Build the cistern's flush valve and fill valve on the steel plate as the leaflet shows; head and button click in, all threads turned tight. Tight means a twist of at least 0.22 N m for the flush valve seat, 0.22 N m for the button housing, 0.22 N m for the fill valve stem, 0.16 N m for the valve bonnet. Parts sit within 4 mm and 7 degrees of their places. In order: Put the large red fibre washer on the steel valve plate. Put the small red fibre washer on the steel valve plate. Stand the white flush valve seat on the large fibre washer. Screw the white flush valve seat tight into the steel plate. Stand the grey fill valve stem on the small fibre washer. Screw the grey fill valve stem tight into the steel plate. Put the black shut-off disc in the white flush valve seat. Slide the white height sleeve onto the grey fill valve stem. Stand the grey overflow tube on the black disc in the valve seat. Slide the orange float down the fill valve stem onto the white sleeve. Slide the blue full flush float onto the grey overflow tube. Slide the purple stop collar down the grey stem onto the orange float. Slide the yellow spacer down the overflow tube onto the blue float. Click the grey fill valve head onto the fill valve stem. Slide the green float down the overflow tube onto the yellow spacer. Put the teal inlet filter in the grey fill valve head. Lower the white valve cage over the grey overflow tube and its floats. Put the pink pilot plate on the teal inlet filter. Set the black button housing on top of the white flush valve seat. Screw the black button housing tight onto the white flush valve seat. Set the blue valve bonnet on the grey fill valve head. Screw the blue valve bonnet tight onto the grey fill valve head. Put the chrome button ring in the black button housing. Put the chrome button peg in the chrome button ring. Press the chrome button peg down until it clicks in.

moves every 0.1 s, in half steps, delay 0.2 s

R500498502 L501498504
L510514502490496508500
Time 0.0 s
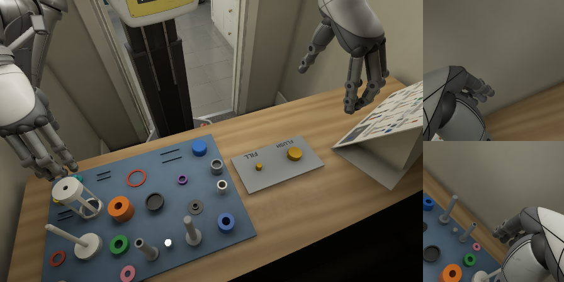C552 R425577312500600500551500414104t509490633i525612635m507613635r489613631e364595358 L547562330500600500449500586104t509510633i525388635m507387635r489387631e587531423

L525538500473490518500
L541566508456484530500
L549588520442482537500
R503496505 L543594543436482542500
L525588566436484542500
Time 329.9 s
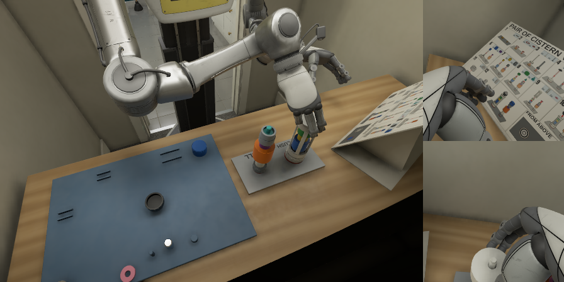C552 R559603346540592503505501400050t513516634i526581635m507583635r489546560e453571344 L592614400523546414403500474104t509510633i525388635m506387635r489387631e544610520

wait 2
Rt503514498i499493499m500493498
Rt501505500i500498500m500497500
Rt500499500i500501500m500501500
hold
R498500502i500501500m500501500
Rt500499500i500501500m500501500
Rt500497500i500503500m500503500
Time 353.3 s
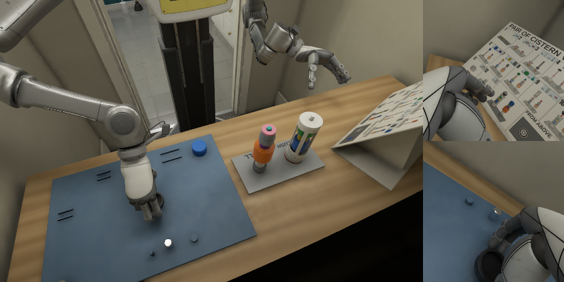C552 R455638309500600500519500402054t513516634i525587636m507585636r489544571e368556354 L592614400523546414403500474104t509510633i525388635m506387635r489387631e544610520

Rt501504500i500494500m500498500
Rt500499500i500494500m500500499
Ri500494500
Rt500505499i499498499m500496499
Rt501513498i499497499m500494499r500500498
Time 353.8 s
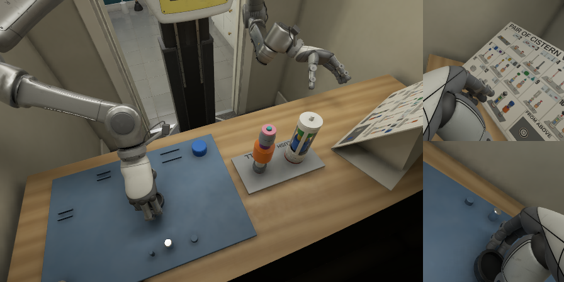C552 R455638309500600500519500402046t513517634i526579636m507581635r489544571e368556354 L592614400523546414403500474104t509510633i525388635m506387635r489387631e544610520

Rt502518497i499495498m500492498r500500497
Rt501516498i499493499r500500497
R502492502t501515498r500500497
R502474502498498500500t501515498r500500497
R510452506498494500500t501515498r500500497e496470492
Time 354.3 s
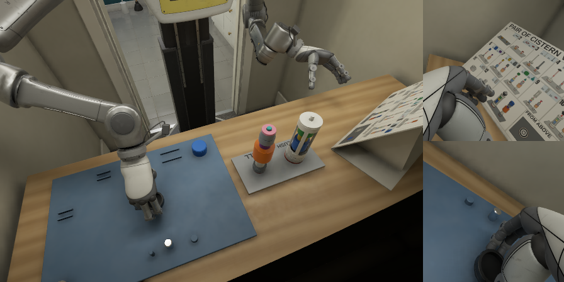C552 R455638309500600500519500402043t514520634i526579635m507580635r489544568e368556353 L592614400523546414403500474104t509510633i525388635m506387635r489387631e544610520

R527430519500488500500t501515498r500500497e503460484
R549420532502484500500t501515497r500501497e515462477
R574418547500482500500t501515497r500501497e531474469
R592424555500480500500t501515497e554484460
R602430560500478502500t501514497r500501498e566492454
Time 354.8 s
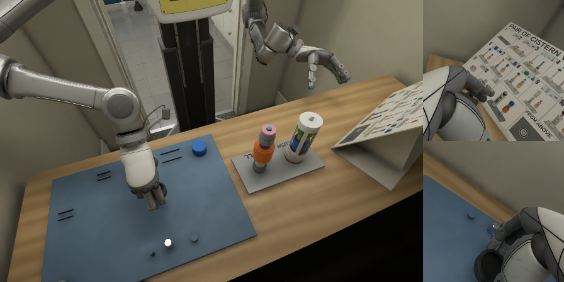C552 R460625312500600500526500404043t514520634i525579636m507580635r489544564e369549351 L592614400523546414403500474104t509510633i525388635m506387635r489387631e544610520

R606434558502476502500t500514498e576494453
R606434552502474500500t500514498r500501499e582484453
R608432544500470500500t500515498r499501499e586472453
R609430536500464500500t500515498
R609426526500460500500t500515498r500501500
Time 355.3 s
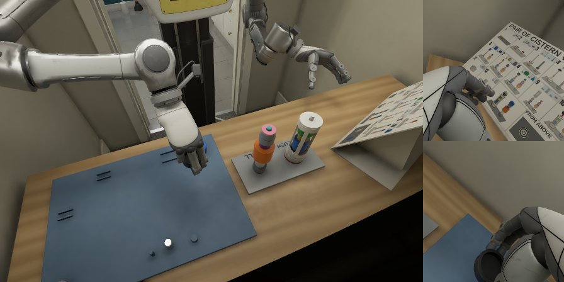C552 R488606327500600500547500412043t513520634i525578636m507580635r489546561e390545338 L592614400523546414403500474104t509510633i525388635m506387635r489387631e544610520

R609424516502456500500t500515497
R612426512502452498500t500515497
R616432514500450498500t500515497e583446479
R619442520500450498500t500515497e591448483
R621456531500450498500t500515497e596462490
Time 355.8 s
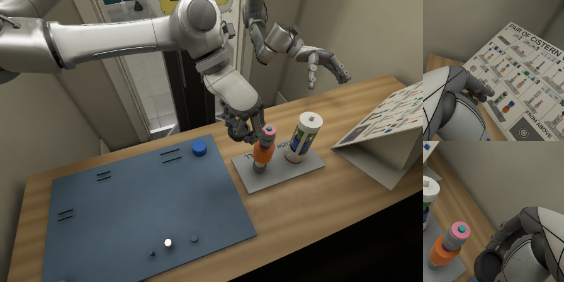C552 R517588332499600500577501436043t514520634i525579636m507580635r489547560e412533330 L592614400523546414403500474104t509510633i525388635m506387635r489387631e544610520

R621474539500450498500t500514497e600478496 Le504506498
R614486546500454496500t500514498e600488502
R602506550500460498500t500514498e592502507
R582518543500470498500t500515498e580514511
R559530532500478498500t500515498i500493499e558522510 Le500500498
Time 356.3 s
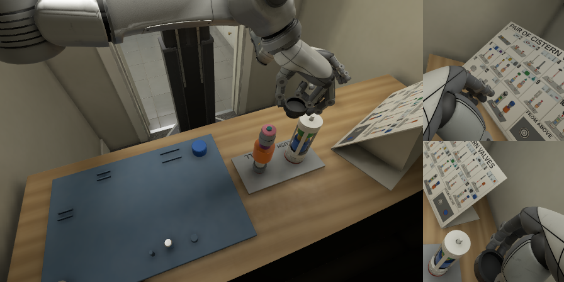C552 R547580341499600500597501474043t514520634i525579636m507580635r489547560e438526329 L592614400523546414403500474104t509510633i525388635m506387635r489387631e544610520

R533536519500488496500t500515497e534526507
R512534510500494496500t500515497
R500516502t500515497m500492498
R498506502t500514497
Rt500514497
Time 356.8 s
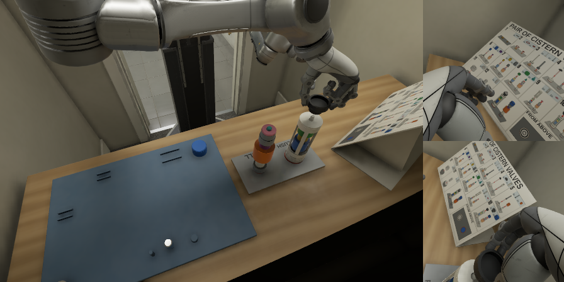C552 R559587347499600500599501488043t514520634i526578636m507580635r489547560e447529331 L592614400523546414403500474104t509510633i525388635m506387635r489387631e544610520

Rt500515497
Rt500515498
R496498500t500515498
R494498500t500514498
R494498500t500515497
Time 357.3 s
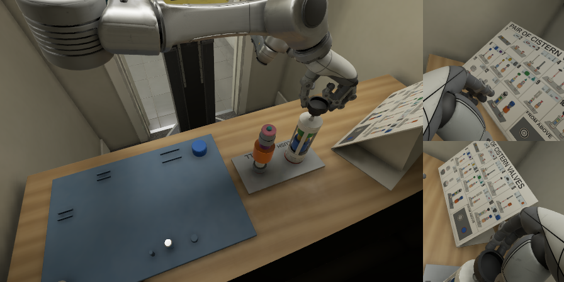C552 R559588347500600500599500488043t514520634i526578636m507580635r489547560e447531331 L592614400523546414403500474104t509510633i525388635m506387635r489387631e544610520

Rt500515497
Rt500515497
Rt500514498
Rt500514498
R498504502t500515498
R500512504t500515497
R502516504t500515497
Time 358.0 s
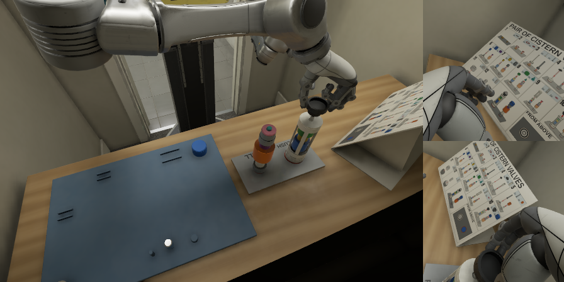C552 R558588347500600500599500488043t513519634i526578636m507579635r489547560e446531331 L592614400523546414403500474104t509510633i525388635m506387635r489387631e544610520

R500516502t500515497
R498514502t500515498
R496514502t500515498
R498510502t500515498
R498504500t500515497
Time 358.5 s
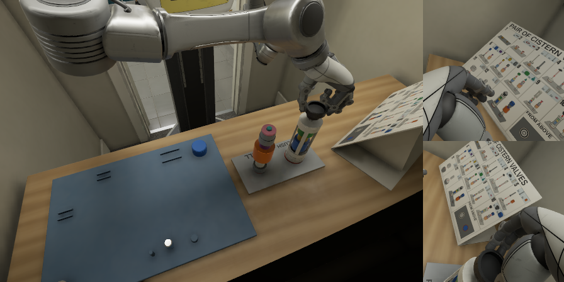C552 R559592347500600500599500488043t514520634i526578636m507579635r489547560e447534331 L592614400523546414403500474104t509510633i525388635m506387635r489387631e544610520

Rt500515497
Rt500515497
Rt500515497
Rt500515498e498520502
Rt500515498e498548506
Rt500515498e498566510
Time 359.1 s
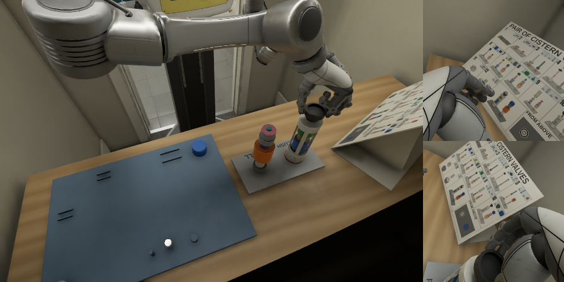C552 R559594347500600500599500488043t513519634i526578636m507579635r489547560e447535331 L592614400523546414403500474104t509510633i525388635m506387635r489387631e544610520

Rt500515497e500560512
Rt500515497
Rt500515497
R498498502500500500500t500515498
Rt501515498
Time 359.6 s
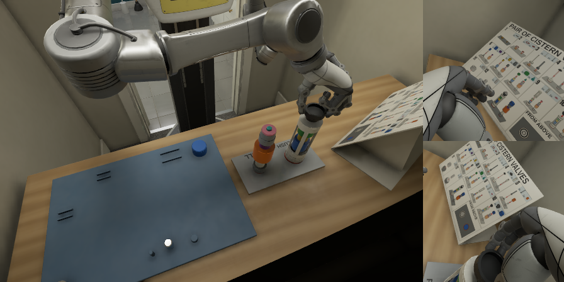C552 R559594347500600500599500488043t513519634i526578636m507579635r489547560e446546333 L592614400523546414403500474104t509510633i525388635m506387635r489387631e544609520

Rt501515498
R498500502500506500500t501515497
R498500502500526500500t501515497
R498500502500548500500t501515498
R498500502500570500500t501515498
R498500502500584500500t501515498
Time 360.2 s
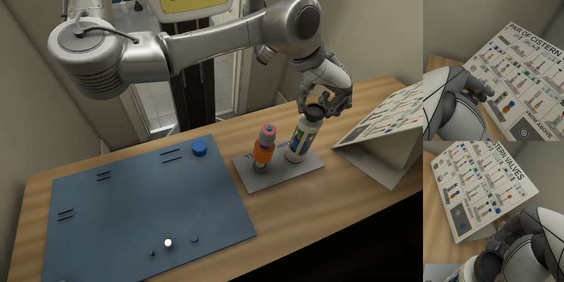C552 R559594347500600500596500472043t513519634i526578636m507579635r489547560e448549334 L592614400523546414403500474104t509510633i525388635m506387635r489387631e544610520

R498500502500590500500t501515498
R498500502498592502500t501515498e569522531
R498500504498592502500t501515498e575484523
R498500504498588502500t501514498i498493498e575446515
R498500502498574502500t501514498e566436512
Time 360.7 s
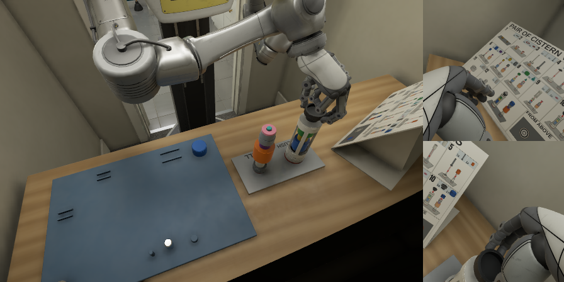C552 R559594347501600501549500413043t514520634i527578636m507580635r489547560e462554340 L592614400523546414403500474104t509510633i525388635m506387635r489387631e544610520

R496498502498556502500t501513498e552446512
R496498504500530502500t501514498
Rt501514498m500491498
R496498504500502500500t501513498
Rt501513498
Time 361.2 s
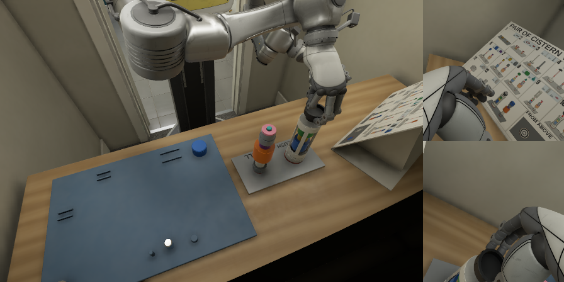C552 R559594347500600500511500401043t514520634i526579635m507580635r489547560e472544342 L592614400523546414403500474104t509510633i525388635m506387635r489387631e544610520

Rt501513498
Rt500513498
Rt500513498e500532508
Rt500513498e501562518
Rt500513498e501576526
Rt500513498e503566526
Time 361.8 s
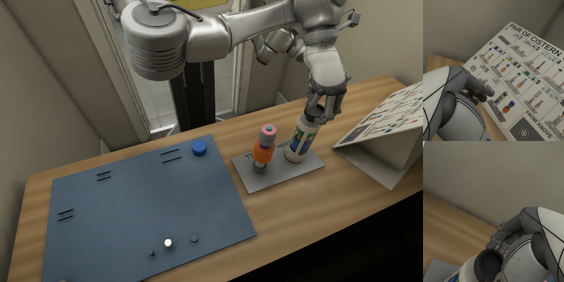C552 R559594347500600500511500401043t514520634i526579635m507580635r489547560e472546343 L592614400523546414403500474104t509510633i525388635m506387635r489387631e544610520

R496500502t500513498
Rt500513498
Rt500513498
Rt500513498
Rt500513498
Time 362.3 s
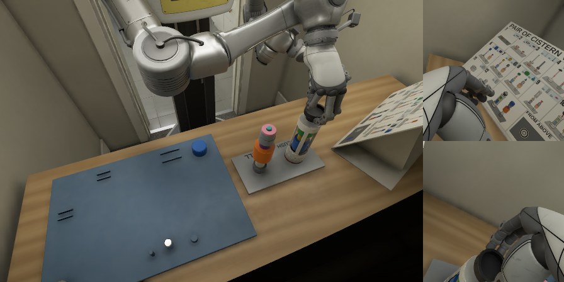C552 R559594347500600500510500401043t514520634i526579635m507580635r489547560e472558347 L592614400523546414403500474104t509510633i525388635m506387635r489387631e544610520

Rt500509498i499495499m500494498
Rt500502500i500499500m500499500
Rt500499500i500501500m500501500e502492498
hold
Rt500499500i500501500m500501500
Rt500499500i500501500m500501500
Rt499496500i500504500m500504500
R498498502i499504500
Rm500502500r500499502
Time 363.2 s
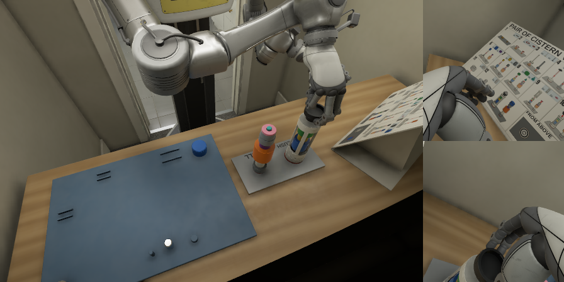C552 R559594347500600500510500401048t513518634i526582635m507583635r489547560e472557346 L592614400523546414403500474104t509510633i525388635m506387635r489387631e544610520

Rt500499500r500498505
R498498502500492500500t500501500r500499506e494488492
R498498502500468500500r500499506e475448467
R496498502500442500500r500499505e450420448
R492496500500416500500r500498504
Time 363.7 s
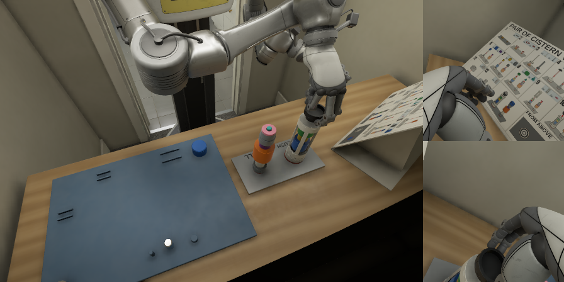C552 R559594347500600500515500401054t513515634i525585635m507586635r489545566e471557346 L592614400523546414403500474104t509510633i525388635m506387635r489387631e544610520

R494496502502398500500r500499503e416458455
R494498502502390500500
R496496500502390498500
R496496500502390498500e439458476
R498496500502394498500
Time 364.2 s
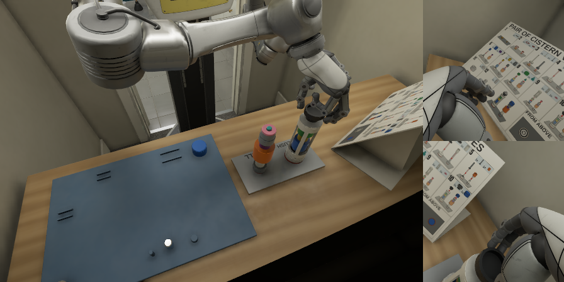C552 R559594347498600499582501442053t513516634i525585635m507586635r489544571e455542335 L592614400523546414403500474104t509510633i525388635m506387635r489387631e544610520

R498496500502402496500
R498496498504412496500
R498496498502420498500
R500494500502422500500
R500496502502416500500
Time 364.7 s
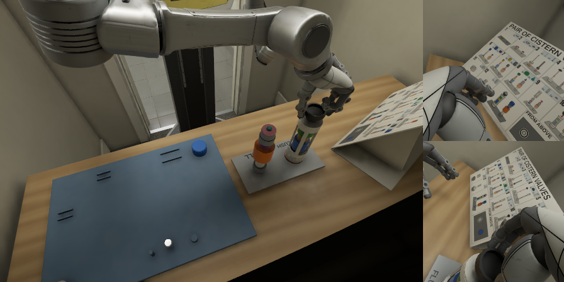C552 R558594347500600499597501525053t513516634i525585635m507586635r489544571e448530331 L592614400523546414403500474104t509510633i525388635m506387635r489387631e544610520

R498496502502408500500e563532522
R498496502502400500500
R500496504502394500500
R500498506502390502500e624508563
R498496504500394502500
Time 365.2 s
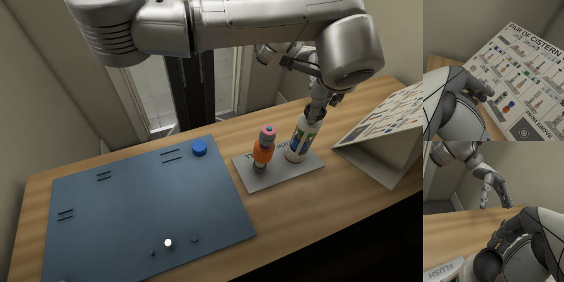C552 R559594347501600500542500591053t513516634i525585635m507586635r489544571e466534337 L592614400523546414403500474104t509510633i525388635m506387635r489387631e543609520

R498496504500408502500
R496498504500432502500
R496498504498462502500
hold
hold
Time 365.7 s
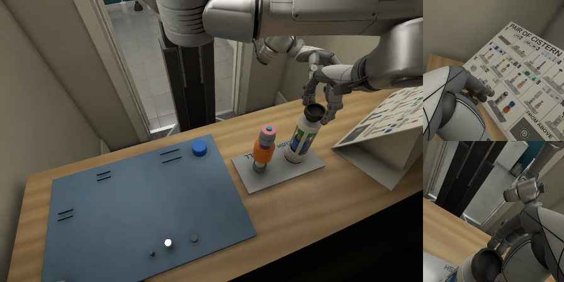C552 R559594347501600501475499597053t513516634i525585635m507586635r489544571e488533351 L592614400523546414403500474104t509510633i525388635m506387635r489387631e543610520

hold
hold
Re506512504
Re504530506
Re504544510
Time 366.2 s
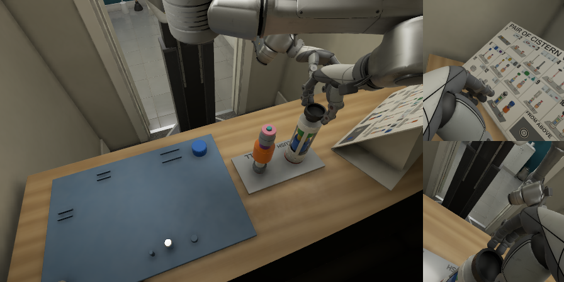C552 R559594347500600500474500597053t513516634i525585635m507586635r489544571e489534352 L592614400523546414403500474104t509510633i525388635m506387635r489387631e544610520

Re505546514
hold
hold
hold
hold
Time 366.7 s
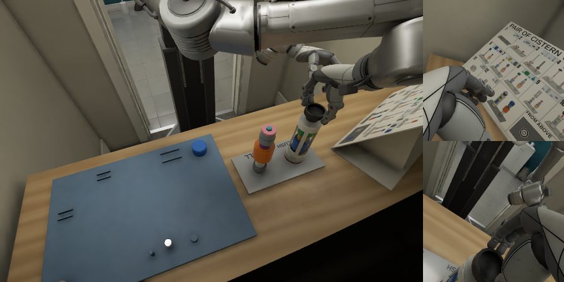C552 R559594347500600500474500597053t513516634i525585635m507586635r489544571e489542353 L592614400523546414403500474104t509510633i525388635m506387635r489387631e544610520

Rt501504500i500496500m500496500
Rt501505500i500495500m500495500
Rt501505500i500495500m500495500
Rt500499500i500495500m500495500
Rt500499500i500498500m500495500
Ri500500499m500495500
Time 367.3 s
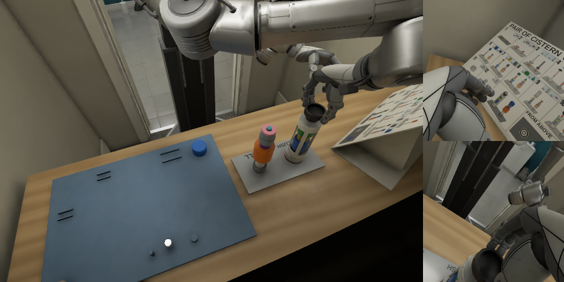C552 R559594347500600500474500597046t513518634i525581635m507581635r489544571e489542353 L592614400523546414403500474104t509510633i525388635m506387635r489387631e544610520

Rt501506499i500498499m500499499
Rt501512498i500495499m500498498r500500497
Rt501517497i499493499m500495498
Rt501515497i499493499m500493498r500500497
Rt501515498i499492499r500500497
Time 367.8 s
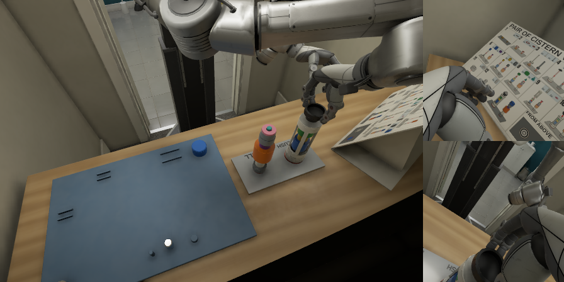C552 R559594347500600500474500597043t513519634i526580635m507579635r489544569e489542353 L592614400523546414403500474104t509510633i525388635m506387635r489387631e544610520

Rt501514498r500500497e504490500
R496498502500516500500t501514498r500500497e485486485
R496498502500542500500t501515498r500501497e455480460
R496498500500572500500t501515498r500501497e420488441
R496498500500596498500t501516498r500501497
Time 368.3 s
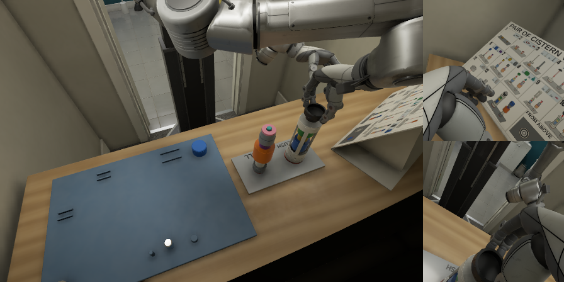C552 R559594347500600500487500599043t513519634i526579635m507578635r489544564e485539349 L592614400523546414403500474104t509510633i525388635m506387635r489387631e544610520

R494498502502610498500t501515498r500501497
R494498502502614498500t501515498
R494498502502610498500t501515497r500501499
R494498504500604496500t501515497r500501499e407518472
R494500504500600496500t501515498
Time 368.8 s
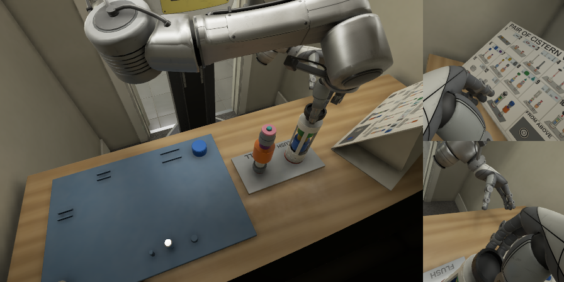C552 R559594347498600499570502571043t513519634i526579635m507578635r489546561e458542335 L592614400523546414403500474104t509510633i525388635m506387635r489387631e544610520

R494498506500598496500t501514498
R496498506500598498500t501514498
R496500508498604498500t501514498
R498500508498608498500t501513498
R498498508498610498500t500513498
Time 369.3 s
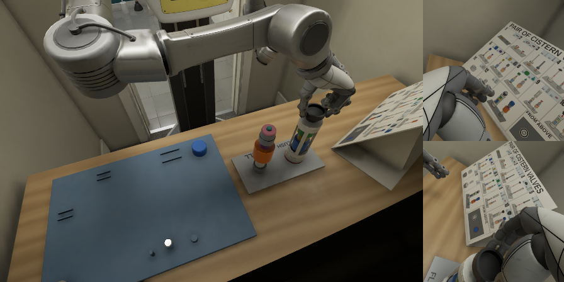C552 R559594346499600500599501490043t514520634i526580635m507579635r489546560e447548334 L592614400523546414403500474104t509510633i525388635m506387635r489387631e544609520

R498498506498612498500t500513498
R500498508498614500500t500513497e583518533
R500498508498604502500t500513497e585474523
R500498508498584502500t500513497e576442513
R500498506498556502500t500513498i499491498e554446508
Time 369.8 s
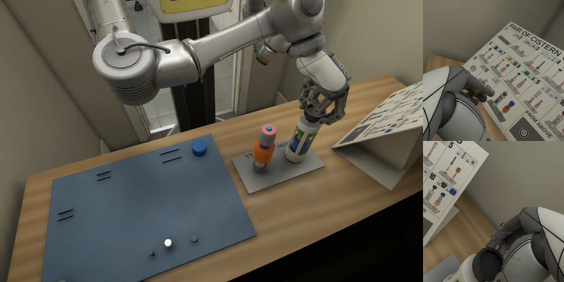C552 R558594347500600501548501413043t514521634i526580635m507579635r489546560e461555340 L592614400523546414403500474104t509510633i525388635m506387635r489387631e544610520

R500498506498526502500t500512498
Rt500512498
R500498506500500500500t500513498
Rt500512498i499491499
Rt500506499i499496499m500496499e504494500
Rt500499500i499500500m500500501e504486498
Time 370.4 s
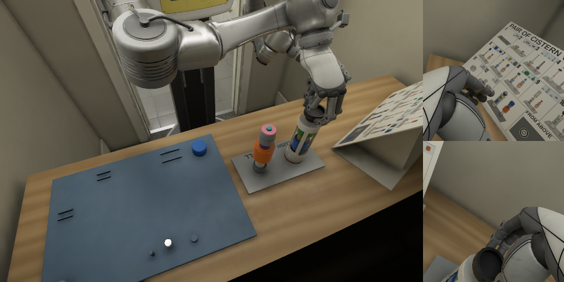C552 R558594347500600500525500403043t514521634i526580635m507579635r489546560e468548341 L592614400523546414403500474104t509510633i525388635m506387635r489387631e544610520

Ri500501500m500501500
R500498504t500499500
Rt500499500i501500500m500500499
Rt500498500i500501500m500501500
Rt499496500i500503500m500503500
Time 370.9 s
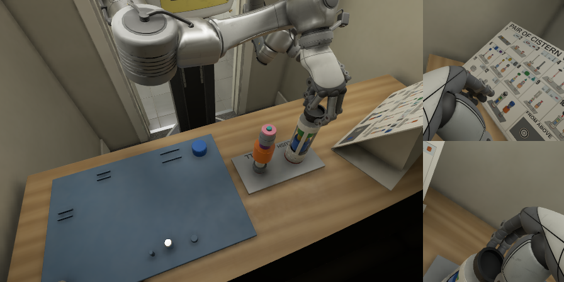C552 R559594347500600500525500403047t513519634i526582635m507582635r489546560e468546341 L592614400523546414403500474104t509510633i525388635m506387635r489387631e544610520

Ri500503500
Rt500498500i500502500m500502500
Rr500499503
R498498502500484500500m500501500r500499506
R498498502500460500500r500499506e469484481
R498496502500432500500r500499506
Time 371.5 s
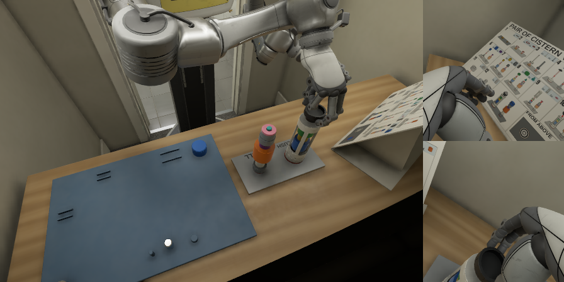C552 R559594347500600500526500403053t513516634i526585635m507585635r489546561e468546340 L592614400523546414403500474104t509510633i525388635m506387635r489387631e544610520

R496496502500410498500r500499505
R496498502502396498500r500499504e421474467
R496498500502392498500r500499503
R498496500502394498500
R496496500502398498500
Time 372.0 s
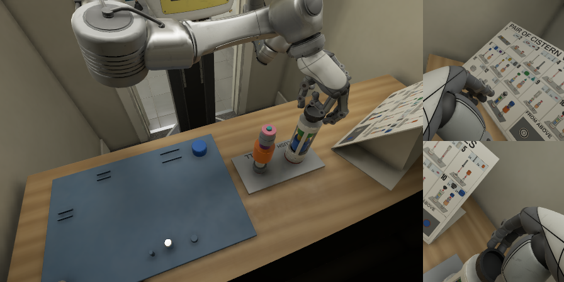C552 R559594348499600499583501444053t513516634i526585635m507586635r489544570e452539333 L592614400523546414403500474104t509510633i525388635m506387635r489387631e544610520

R496496500502408498500
R498496498502418498500
R500496498502426498500
R500494500502428498500
R498496502502424500500
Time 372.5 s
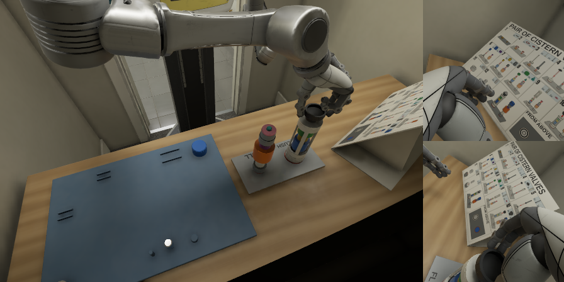C552 R559595347499600499598501522053t513516634i526585635m507586635r489543571e450527331 L592614400523546414403500474104t509510633i525388635m506387635r489387631e544610520

R498496502502418500500
R498496504502408500500
R498496504502398500500e597528540
R498498504502394502500e616502552
R500498504500392502500
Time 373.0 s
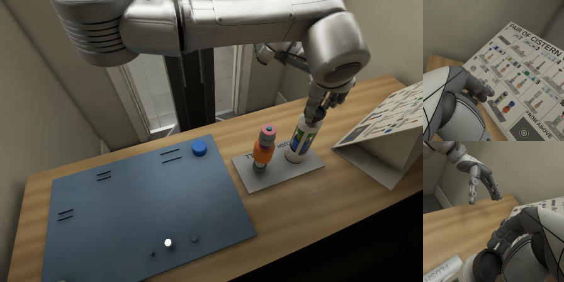C552 R559594347501600499558500581053t513516634i526585635m507586635r489543571e463534336 L592614400523546414403500474104t509510633i525388635m506387635r489387631e544610520

R500498506500402502500
R498496506500418502500
R494496504500446502500
hold
R494498500498494504500
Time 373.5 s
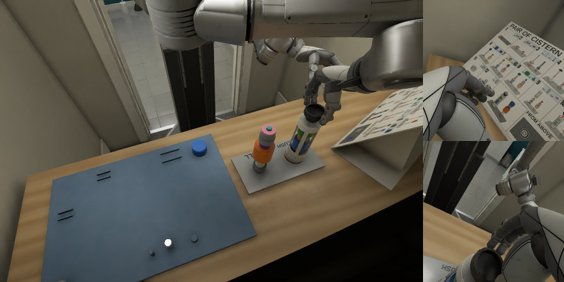C552 R559594347502600501480500598053t513516634i526585635m507586635r489543571e487533351 L592614400523546414403500474104t509510633i525388635m506387635r489387631e544611520

R496498502e516492513
hold
hold
hold
hold
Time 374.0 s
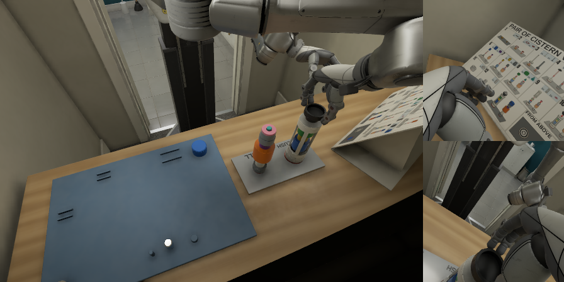C552 R559594347500600500474500597054t513516634i526585635m507586635r489543571e490532352 L592614400523546414403500474104t509510633i525388635m506387635r489387631e543610520

hold
Re500520504
Re500536506
R498498502500500498500e502544508
Re504540510
Re506534512
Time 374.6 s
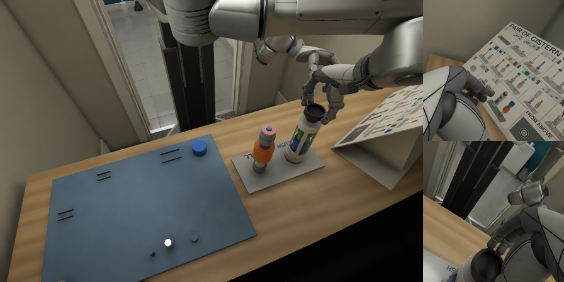C552 R559594347500600500474500597054t513516634i526585635m507586635r489543571e489538353 L592614400523546414403500474104t509510633i525388635m506387635r489387631e543609520

R496500502
hold
hold
hold
Rt500502500i499498500m500498500
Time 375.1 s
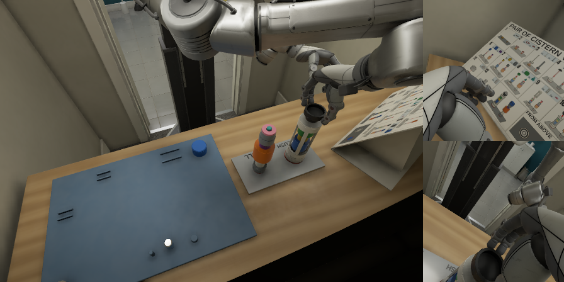C552 R559594347500600500474500597054t513516634i526585635m507586635r489543571e489542354 L592614400523546414403500474104t509510633i525388635m506387635r489387631e544610520

Rt501505500i499495500m500495500
Ri500495500m500495500e504488500
R496496502t500499500i500495500m500495500
Rt500499500i500496500m500495500
Ri500501500m500495500
Ri500501500m500495500
